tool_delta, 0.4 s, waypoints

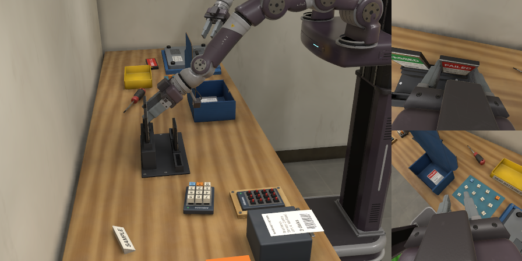R 45 459 1863, -41 66 -63, -84 0 54, 34. L -162 551 1275, -79 61 -9, -11 0 99, 69. Base. Camera 1496, -1 44 90, 100 2 0

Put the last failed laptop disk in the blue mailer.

R500500500 L517500488500500500486 B500500500
